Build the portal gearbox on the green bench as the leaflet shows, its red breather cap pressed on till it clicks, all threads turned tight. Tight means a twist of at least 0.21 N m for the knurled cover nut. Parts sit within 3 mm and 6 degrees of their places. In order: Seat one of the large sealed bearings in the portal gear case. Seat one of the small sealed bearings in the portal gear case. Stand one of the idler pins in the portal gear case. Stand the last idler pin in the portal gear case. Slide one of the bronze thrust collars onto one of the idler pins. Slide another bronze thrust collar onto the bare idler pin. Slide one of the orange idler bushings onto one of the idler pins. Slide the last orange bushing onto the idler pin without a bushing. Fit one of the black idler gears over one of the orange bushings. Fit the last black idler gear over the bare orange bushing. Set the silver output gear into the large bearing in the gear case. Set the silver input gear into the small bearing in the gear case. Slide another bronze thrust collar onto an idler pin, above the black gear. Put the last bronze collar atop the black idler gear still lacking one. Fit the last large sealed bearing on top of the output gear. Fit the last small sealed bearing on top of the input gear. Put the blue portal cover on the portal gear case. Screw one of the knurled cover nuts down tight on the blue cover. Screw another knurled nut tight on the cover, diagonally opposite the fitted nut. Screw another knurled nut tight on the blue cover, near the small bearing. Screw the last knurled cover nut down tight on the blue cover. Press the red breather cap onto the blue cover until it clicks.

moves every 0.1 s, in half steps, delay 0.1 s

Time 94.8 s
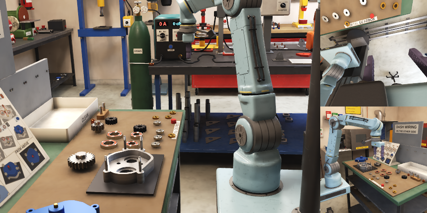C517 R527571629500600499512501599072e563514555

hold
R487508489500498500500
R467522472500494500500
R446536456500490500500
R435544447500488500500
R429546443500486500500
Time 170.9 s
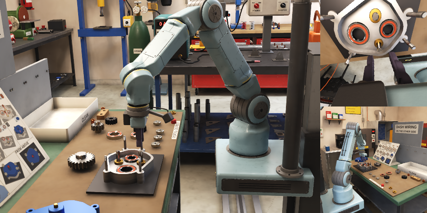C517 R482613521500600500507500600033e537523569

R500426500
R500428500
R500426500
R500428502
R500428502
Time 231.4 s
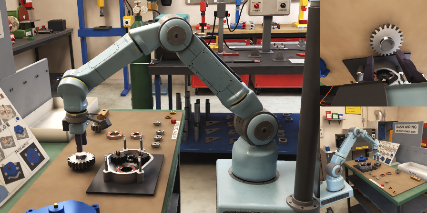C517 R436623527500600501504500600046e509535534

R491514514
R494514510
R496514508
R500516504
R500516500
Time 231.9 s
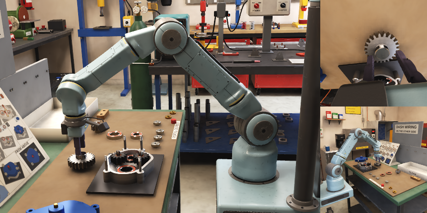C517 R434627530500600500504500600046e506537535

R500518500
R500518502
R500512504
R500508504
hold
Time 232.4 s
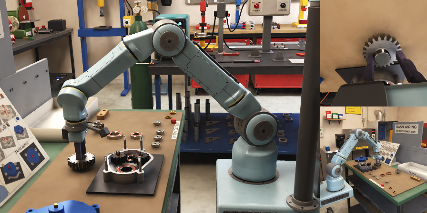C517 R434631530500600500505500600046e505538535

hold
R500500500500500500460
R500500500500500500460
R500500500500500500460
R500500500500500500465
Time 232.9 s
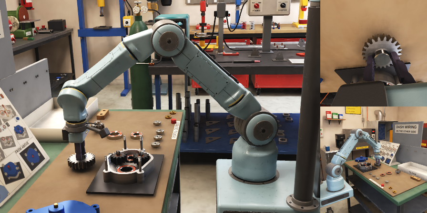C517 R434631530500600500505500600034e505538535

hold
hold
R504472498
R510446494
R524428489
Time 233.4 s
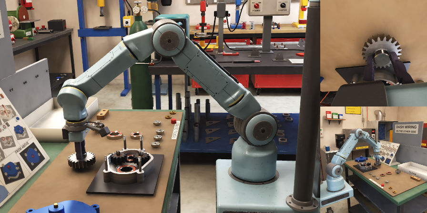C517 R435627530500600500505500600034e507536535

R537424478500500500500
R558438465
R576452456500502500500
R586458450
R588460450502502500500
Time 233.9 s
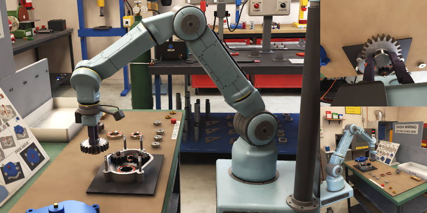C517 R452613520500600499506501600034e523525533

R588462450502502500500
R582468452
R564492463
R545522474
R521540487
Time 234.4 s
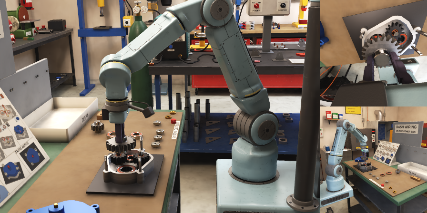C517 R471611509500600499507501600034e537518532

R508538496
R502526500
R500514502502502500500
hold
hold
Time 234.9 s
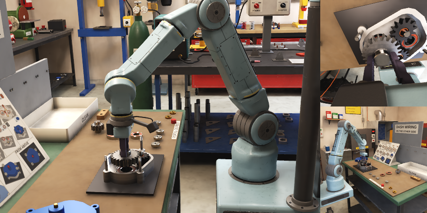C517 R472620509500600499508501600034e534520530

R502492500
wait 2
R502494500
R502496500502498500500
R502498500
R500502500
